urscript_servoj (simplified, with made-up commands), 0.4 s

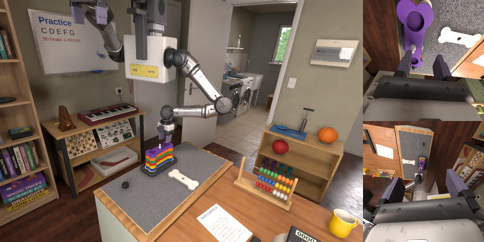R joints 124 -19 -108 21 -50 110 -138, 569 100 817, 0 0 -100, 0 -100 0, 94. L joints 3 54 -58 134 25 -85 -130, 214 225 216, 5 -2 -100, 31 95 0, 49. Torso joints 718. Base. Camera 1116 670 763, -86 -33 -39, -38 92 6
right: servoj([2.1676, -0.3369, -1.8929, 0.3656, -0.8804, 1.9157, -2.4090])
right: rq_move(0)
left: servoj([0.0437, 0.9382, -1.0087, 2.3468, 0.4427, -1.4769, -2.2726])
left: rq_move(122)
set_torso([0.718])
set_base([0.000, 0.000, 0.0000])

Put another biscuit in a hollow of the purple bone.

left: servoj([-0.2258, 1.1740, -1.0606, 2.3653, 0.1458, -1.1272, -2.1395])
left: rq_move(158)
set_base([0.000, 0.000, -0.0002])
